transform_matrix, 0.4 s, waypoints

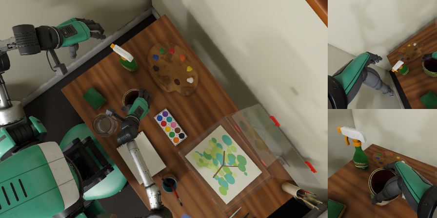R 537 78 886, -6 47 -88, 99 13 0, 96, tips 15 -10 124, 21 106 124, 4 106 125, -12 105 122, -28 99 105. L 535 266 1175, 0 0 -100, -100 0 0, 96, tips 15 12 123, 21 -106 124, 4 -106 125, -13 -107 122, -28 -104 102. Camera 570 -90 1980, 5 5 -100, 80 -60 1
right matrix: -0.118 0.991 -0.058 0.537 0.873 0.132 0.470 0.078 0.473 0.005 -0.881 0.886; gripper: 0.096; thumb: 0.015 -0.010 0.124; index: 0.021 0.106 0.124; middle: 0.004 0.106 0.125; ring: -0.012 0.105 0.122; little: -0.028 0.099 0.105
left matrix: 0.000 -1.000 -0.001 0.535 -1.000 0.000 0.000 0.266 0.000 0.001 -1.000 1.175; gripper: 0.096; thumb: 0.015 0.012 0.123; index: 0.021 -0.106 0.124; middle: 0.004 -0.106 0.125; ring: -0.013 -0.107 0.122; little: -0.028 -0.104 0.102

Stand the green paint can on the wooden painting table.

right matrix: -0.118 0.991 -0.059 0.537 0.874 0.132 0.468 0.078 0.472 0.004 -0.882 0.886; thumb: 0.015 -0.013 0.123; index: 0.021 0.109 0.123; middle: 0.004 0.109 0.124; ring: -0.012 0.108 0.121; little: -0.028 0.102 0.104
left matrix: 0.000 -1.000 -0.001 0.534 -1.000 0.000 0.000 0.266 0.000 0.001 -1.000 1.175
